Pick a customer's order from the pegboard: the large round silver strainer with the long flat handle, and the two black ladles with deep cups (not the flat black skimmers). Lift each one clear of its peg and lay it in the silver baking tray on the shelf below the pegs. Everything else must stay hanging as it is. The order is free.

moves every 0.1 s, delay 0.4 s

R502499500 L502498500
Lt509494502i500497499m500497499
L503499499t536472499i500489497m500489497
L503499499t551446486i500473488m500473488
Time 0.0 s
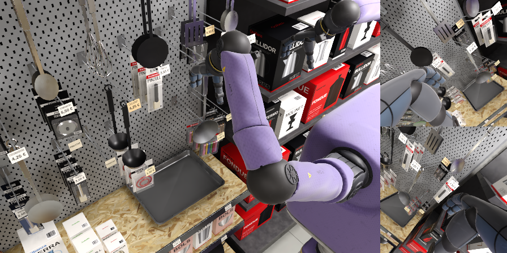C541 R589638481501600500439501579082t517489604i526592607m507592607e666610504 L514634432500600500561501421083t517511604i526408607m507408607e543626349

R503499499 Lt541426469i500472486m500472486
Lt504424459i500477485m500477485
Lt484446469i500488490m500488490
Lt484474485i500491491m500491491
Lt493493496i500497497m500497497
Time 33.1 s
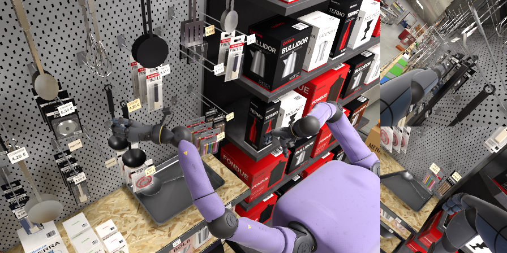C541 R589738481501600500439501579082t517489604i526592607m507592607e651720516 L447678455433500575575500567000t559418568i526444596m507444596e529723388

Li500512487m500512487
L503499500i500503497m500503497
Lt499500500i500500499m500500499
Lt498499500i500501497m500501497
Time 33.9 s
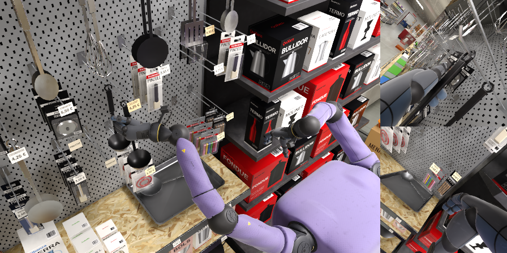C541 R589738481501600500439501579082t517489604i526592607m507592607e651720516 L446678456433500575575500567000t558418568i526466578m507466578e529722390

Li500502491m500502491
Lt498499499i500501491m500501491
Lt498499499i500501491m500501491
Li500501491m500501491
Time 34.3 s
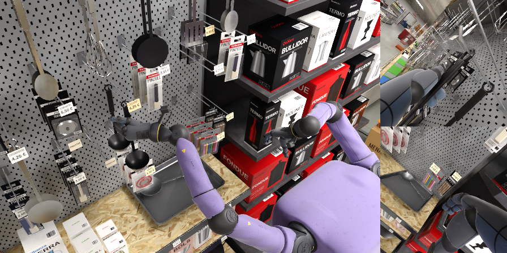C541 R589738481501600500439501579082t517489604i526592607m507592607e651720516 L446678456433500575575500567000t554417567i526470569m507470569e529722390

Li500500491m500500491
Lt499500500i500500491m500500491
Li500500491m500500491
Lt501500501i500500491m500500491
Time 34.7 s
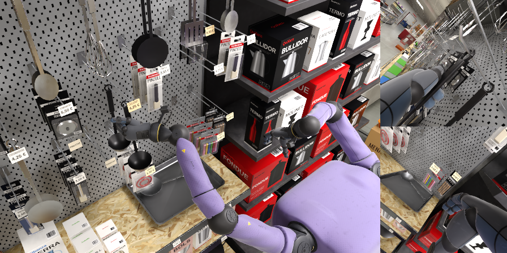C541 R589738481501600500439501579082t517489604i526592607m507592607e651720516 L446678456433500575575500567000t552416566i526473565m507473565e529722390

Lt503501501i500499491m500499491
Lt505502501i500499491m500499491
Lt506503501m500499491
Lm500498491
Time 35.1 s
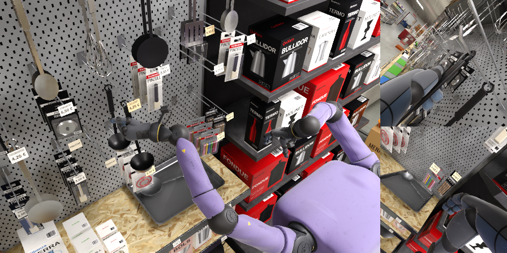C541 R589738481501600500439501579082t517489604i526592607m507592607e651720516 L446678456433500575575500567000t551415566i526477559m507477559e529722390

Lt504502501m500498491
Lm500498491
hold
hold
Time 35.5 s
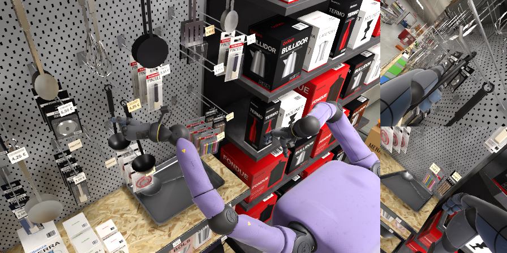C541 R589738481501600500439501579082t517489604i526592607m507592607e651720516 L446678456433500575575500567000t555417567i526479555m507479555e529722390

L500495497500499500500
L500492494500498500500
L504493491500495500500
L507496489500493500500
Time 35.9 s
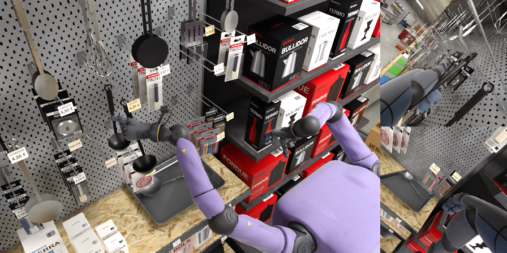C541 R589738481501600500439501579082t517489604i526592607m507592607e651720516 L446678456433500575575500567000t559419568i526480553m507480553e529722390

L508497489500492500500
L508498489500492500500
L509497489500493500500
L509496489500494500500
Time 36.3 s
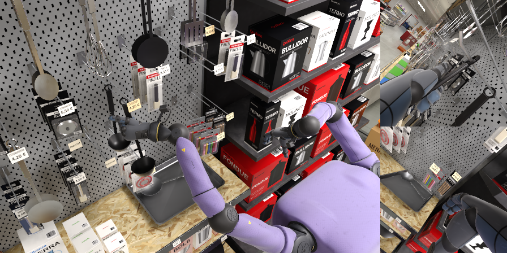C541 R589738481501600500439501579082t517489604i526592607m507592607e651720516 L446677453430500571571500570000t559419568i526480552m507480552e530721390

L509495490
L508495491
L508495491
L509496491
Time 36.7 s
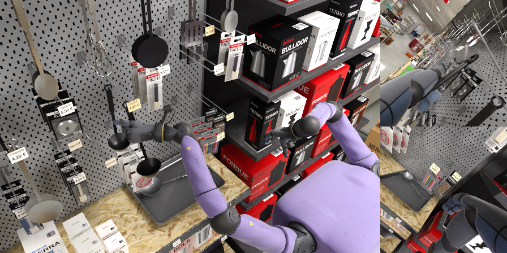C541 R589738481501600500439501579082t517489604i526592607m507592607e651720516 L448676448422500563563500578000t559419568i526480552m507480552e531720388

L509498492
L508501492e497506493
L507506493
L506509494
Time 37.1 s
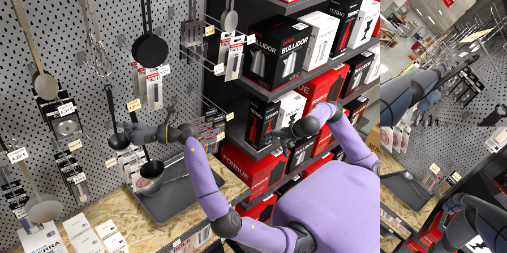C541 R589738481501600500439501579082t517489604i526592607m507592607e651720516 L451675445421500561561500579000t559419568i526480552m507480552e531720385

L511509488
L516509480499500500500
L517516474495502500500
L515525473491506501500
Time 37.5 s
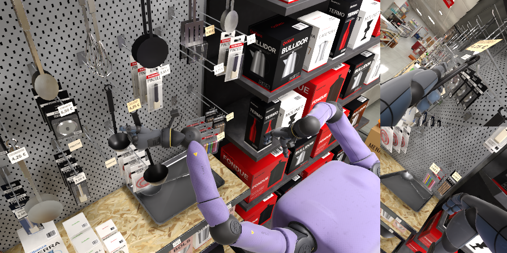C541 R589738481501600500439501579082t517489604i526592607m507592607e650721516 L453677441421500561561500579000t559419568i526480552m507480552e530723379

L510534476488509501500
L506539480485510502500
L504541482484511502500
L505541483484512502500
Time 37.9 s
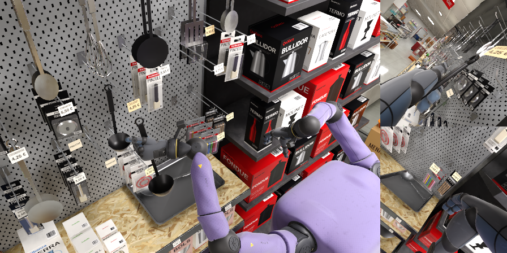C541 R589738481501600500439501579082t517489604i526592607m507592607e650721516 L459682433422501562562503578000t559419568i526480552m507480552e529729370

L508543488485512502500
L511545495486513502500
L515545504488514502500
L518545513490514502500e507538493
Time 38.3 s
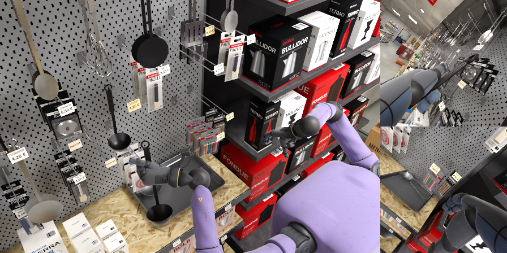C541 R589738481501600500439501579082t517489604i526592607m507592607e651721516 L461700424431513571573520566000t559419568i526480552m507480552e527749355

L521544519491513501500e508532494
L522543521492513501500e509528494
L521542523492514501500
L521542523492514501500
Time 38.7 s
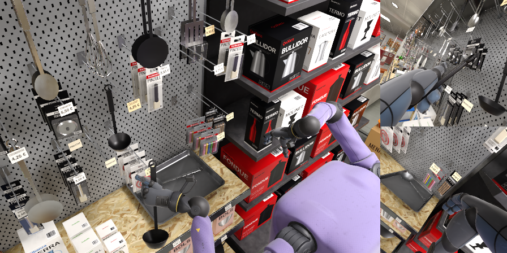C541 R589738481501600500439501579082t517489604i526592607m507592607e651720516 L467723423447528580583535543000t559418568i526480552m507480552e529776348

L522542523493513501500
L522542522493513501500
L521542523493513501500e509511495
L521542523492513501500e508506493
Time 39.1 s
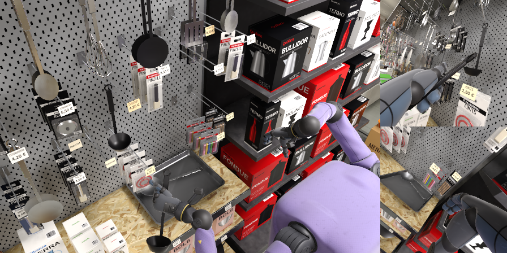C541 R589738481501600500439501579082t517489604i526592607m507592607e651721516 L476743432463537585589541520000t559418568i526480552m507480552e533787346

L522542523492513501500e505504497
L521542523493513501500e503502498
L521542523493513501500e500497498
L521542523492513501500
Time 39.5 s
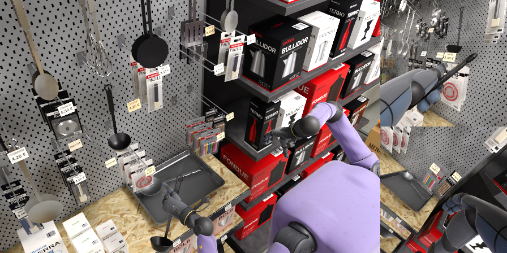C541 R589738481501600500439501579082t517489604i526592607m507592607e651720516 L484761441478545586590543501000t559418568i526480552m507480552e536793344

L521542523492513501500
L520541523493513501500
L518536521494512501500
L516531519494510502500e484481512
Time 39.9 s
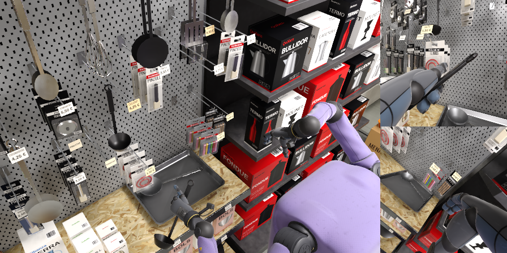C541 R589738481501600500439501579082t517489604i526592607m507592607e651721516 L495783453496556583587543475000t559418568i526480552m507480552e537793343

L513527518494508501500
L509520516495507501500
L505514515496505501500
L504512515496504501500e493512516
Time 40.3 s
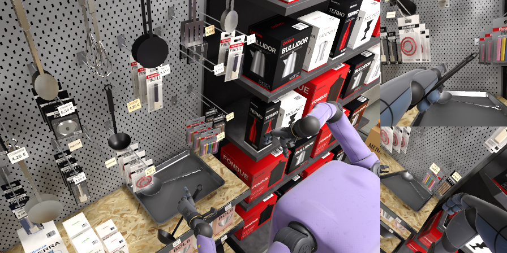C541 R589738481501600500439501579082t517489604i526592607m507592607e651720516 L504801463510564577579541455000t559418568i526480552m507480552e532788347

L505512515496505501500e495519517
L503512521496505500500e495524523
L499510531496505501500e494531535
L497507538495505502500e494533545
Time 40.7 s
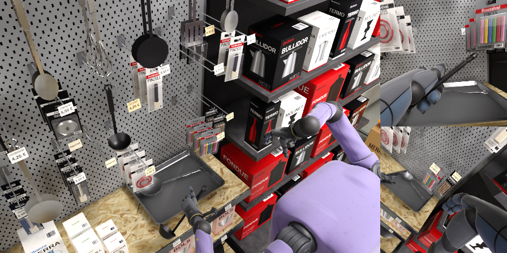C541 R589738481501600500439500579082t517489604i526592607m507592607e651720516 L507810470516568571574539446000t559418568i526480552m507480552e528785352

L493504544494505501500e493528553
L488499548495504501500e492517558
L485501547495503502500
L484507543495503502500
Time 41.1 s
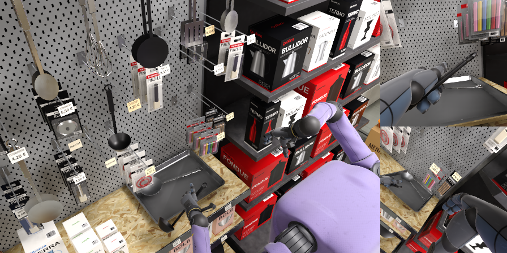C541 R589738481501600500439500579082t517489604i526592607m507592607e651720516 L507816482521573565569536437000t559418568i526480552m507480552e525800368

L485515533496503502500
L487520524497502502500
L490519515499502502500
L494513509499501501500
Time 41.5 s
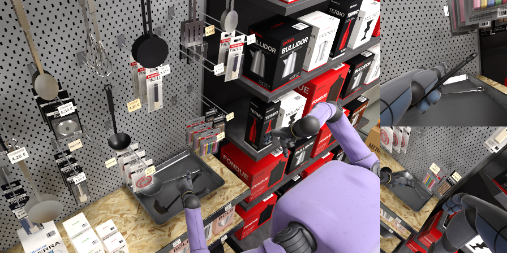C541 R589738481501600500439501579082t517489604i526592607m507592607e651720516 L501819503524578557565531430000t559418568i526480552m507480552e522805392

L498506503
hold
L501499499500500501500
hold
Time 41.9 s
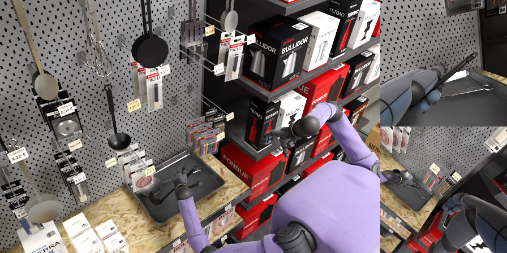C541 R589738481501600500439501579082t517489604i526592607m507592607e650720516 L496828513525581553561530427000t559418568i526480552m507480552e524806402

hold
hold
hold
L503503500
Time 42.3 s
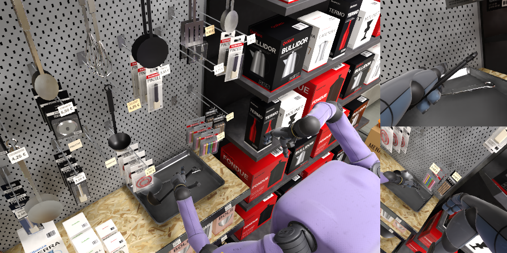C541 R589738481501600500439500579082t517489604i526592607m507592607e650720516 L495829513524581553561529426000t559418568i526480552m507480552e524806403

L503509500500499501500
L503513500
L503513500499499501500
L503511500499499502500
L503508500
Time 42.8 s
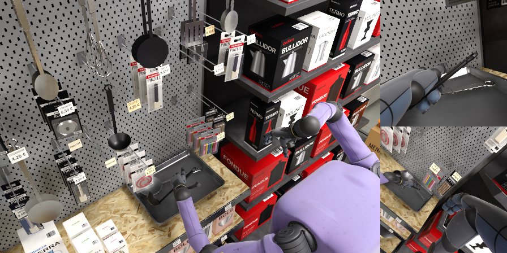C541 R589738481501600500439501579082t517489604i526592607m507592607e650720516 L495830513524581553561530427000t559418568i526480552m507480552e524807403

L503504500
L502500500
hold
hold
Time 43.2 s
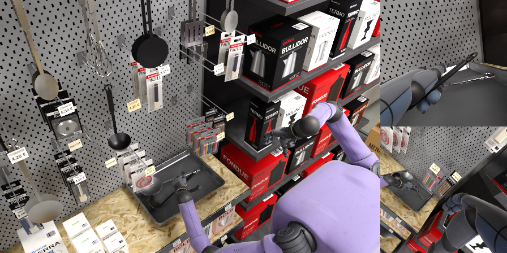C541 R589738481501600500439501579082t517489604i526592607m507592607e650720516 L496836513522582553562530427000t559418568i526480552m507480552e525809403

hold
hold
hold
L501497500
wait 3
Li500498498m500498498
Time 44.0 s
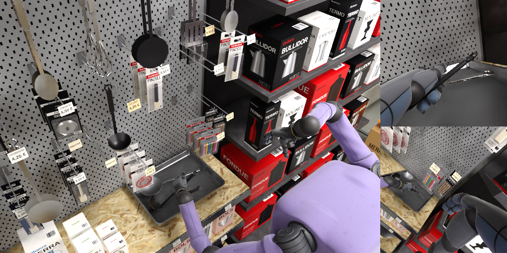C541 R589738481501600500439501579082t517489604i526592607m507592607e650720516 L496837513522582553562530427000t559418568i526480552m507480552e526810403

Li500491524m500491524
Li500465545m500465545
Li500449546m500447545
Li500450529m500453529
Li500469509m500468509
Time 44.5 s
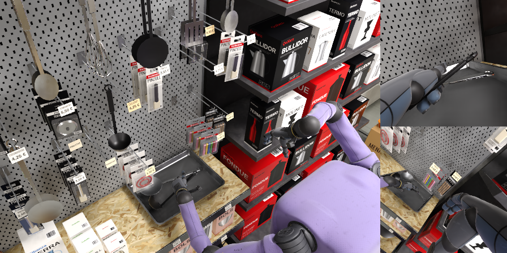C541 R589738481501600500439501579082t517489604i526592607m507592607e650720516 L496837514522582553562530427000t559418568i526480553m507480553e526810403

Li500485502m500485502
hold
Li500497500m500497500
hold
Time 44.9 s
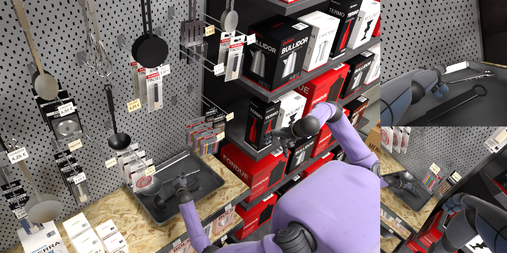C541 R589738481501600500439501579082t517489604i526592607m507592607e650720516 L496837514522582553562530427000t559419568i526431601m507431601e526810403

hold
hold
hold
hold
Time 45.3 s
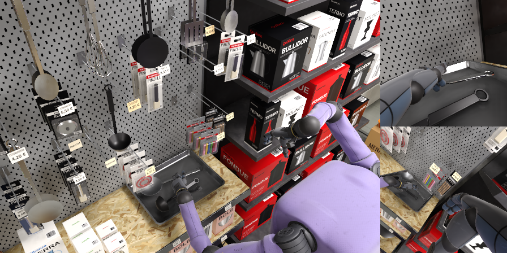C541 R589738481501600500439501579082t517489604i526592607m507592607e650720516 L496837514522582553562530427000t559419568i526422602m507422602e526810403

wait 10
L502495499
L502489499
L503480498
L504472496
L509466490
L516463482e492488480
L522467473
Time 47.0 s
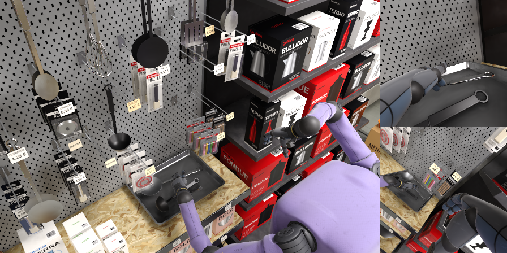C541 R589738481501600500439501579082t517489604i526592607m507592607e650720516 L496835513522582553562530427000t559419568i526422602m507422602e525809403

L527473467
L530477464
L530478464
L530478464
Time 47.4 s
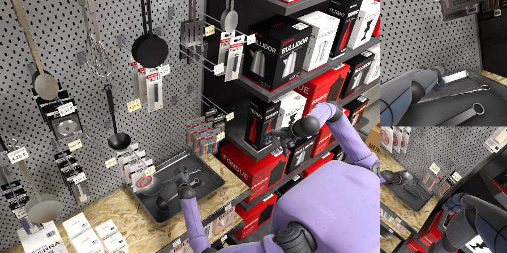C541 R589738481501600500439501579082t517489604i526592607m507592607e650720516 L501820507521582553562531428000t559419568i526422602m507422602e522804393

L530478464
L528479466
L524482471
L519486478
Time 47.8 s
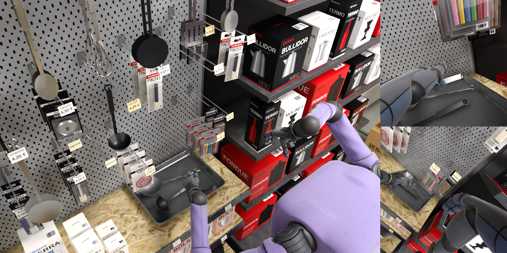C541 R589738481501600500439501579082t517489604i526592607m507592607e650720516 L513810492521582553562531428000t559419568i526422602m507422602e521798376

L513490485499500500500
L508493491
L504496496
hold
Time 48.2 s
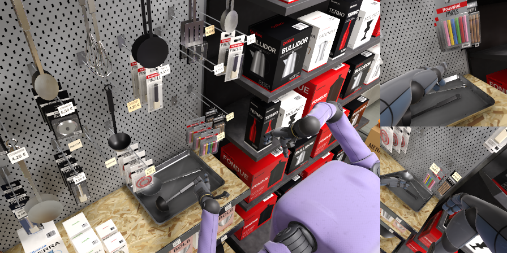C541 R589738481501600500439501579082t517489604i526592607m507592607e651720516 L523802479521582553562531428000t559419568i526422602m507422602e522790365

hold
hold
hold
hold
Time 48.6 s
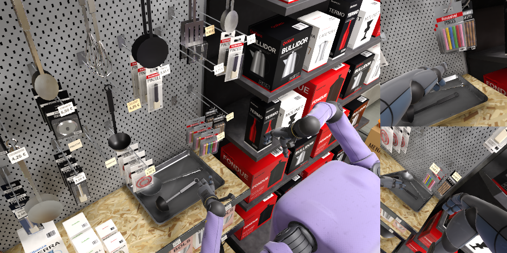C541 R589738481501600500439501579082t517489604i526592607m507592607e651720516 L526800475521582553562530427000t559419568i526422602m507422602e523785360

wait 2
R502497500 L502498499
R502493499e501495499 L502493499e501496500
R503487499e502488498 L502486499e502493501
R503481499e502484498 L502480499e503490502
R503477499e502482497 L502477499e503488502
R502473499e502480495 L502472500e502486503
R501474500e501481496 L502473500e502487504
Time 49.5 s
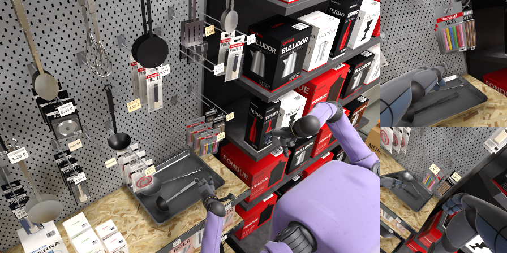C541 R589737481501600500439501579082t517489604i526592607m507592607e651719516 L526799474522582553562530427000t559419568i526422602m507422602e523784360

R502475500e501481497 L501475500e502486503
R502477500e502481498 L501478500e502485502
R502479500e501482498 L502478500e502485502
R502479500e501482498 L502478500e502485502
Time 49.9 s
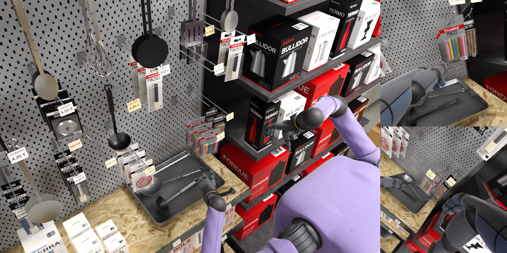C541 R590726480501600500439501579082t517489604i526592607m507592607e652709514 L526787474522582553562530427000t559419568i526422602m507422602e524777361

R502480500e501482499 L502480500e502485501
R501479500e501482498 L502479500e502485501
R502479500e501482498 L501478500e502485502
R502480500e501483499 L501479500e502485501
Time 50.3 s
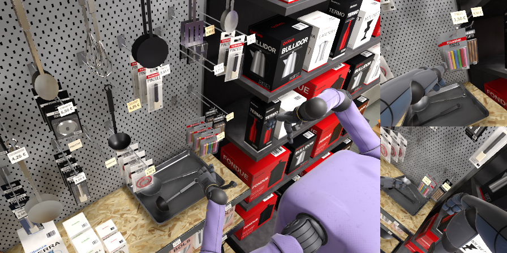C541 R589717480501600500439501579082t517489604i526592607m507592607e653702513 L526779474521582553562530427000t559419568i526422602m507422602e525771362

R502480500e500483499 L502480500e502485501
R502479500e500482499 L502480500e502485502
R502479500e500481499 L501478500e502485502
R501481501e500482500 L501480500e503485501
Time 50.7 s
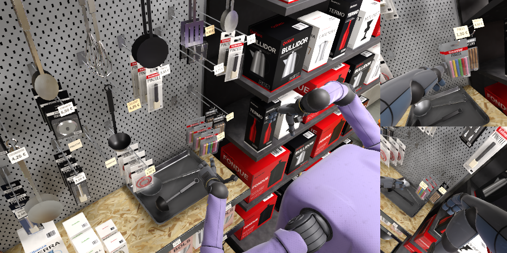C541 R589708480501600500439501579082t517489604i526592607m507592607e653694512 L526770474521582553562530427000t559419568i526422602m507422602e526764362

R501486501e500484501 L502486500e503487500
R502492500e500491501 L502492500e502494501
Le501501501
R502498500
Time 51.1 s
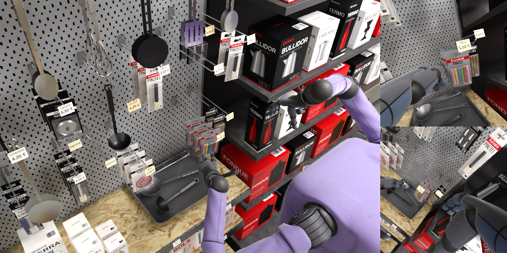C541 R589699481501600500439501579082t517489604i526592607m507592607e654683512 L526760474521582553562530428000t559419568i526422602m507422602e527755363

hold
hold
hold
L499496494503499499500
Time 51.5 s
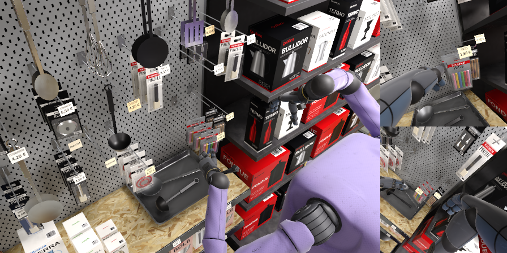C541 R589696481501600500439501579082t517489604i526592607m507592607e654681512 L526758475521582553562530427000t559419568i526422602m507422602e528754363

L495495489505497498500
L491493482507494498500
L489491478510493498500
L490492479509494498500e508473469
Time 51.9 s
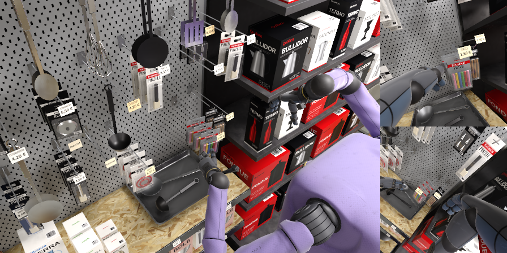C541 R589696481501600500439501579082t517489604i526592607m507592607e654681512 L526758475521582553562530427000t559419568i526422602m507422602e528753363

L493493484508495498500e508484479
L494493487507495498500e511505484
L494494485507495498500e516523487
L490492478510494498500e524536487
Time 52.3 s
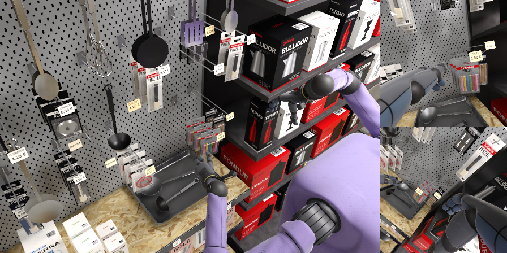C541 R589696481501600500439501579082t517489604i526592607m507592607e654681512 L521755468520575563568536436000t559419568i526422602m507422602e530747351

L486490471513491497500
L483488469514490496500
L483486470514490496500
L483484472514489496500
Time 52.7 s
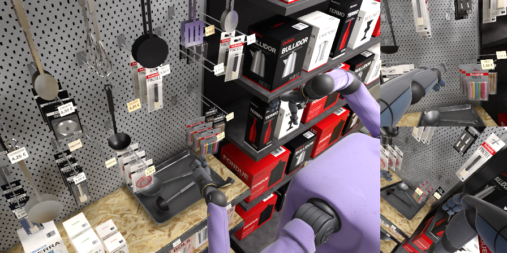C541 R589696481501600500439501579082t517489604i526592607m507592607e654681512 L517752460516565574575541448000t559419568i526422602m507422602e539752342

L482481474514489496500
L481478477513489496500
L481476479512488495500
R502499500 L481472481512487495500
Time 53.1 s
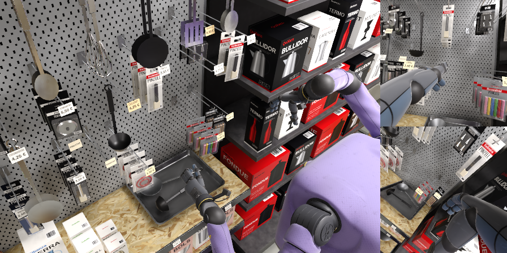C541 R589696481501600500439501579082t517489604i526592607m507592607e654681512 L508747446507547588584545469000t559419568i526422602m507422602e552766337

L481469484512487495500
L481466487512487494500
L480464489511487494500
L479461491510487493500e474495526
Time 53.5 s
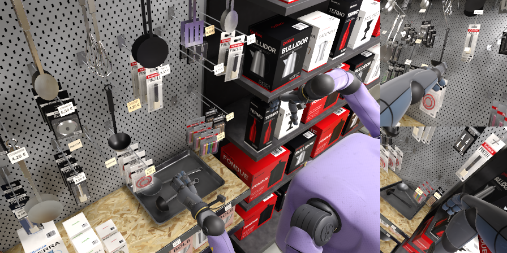C541 R589696481501600500439501579082t517489604i526592607m507592607e654681512 L499737437493529595590542494000t559419568i526422602m507422602e557775342

L479458493509487493500e468486525
L480455496509487493500e464478525
L480453499509486493500e462469523
L479453500508486493500e464461520
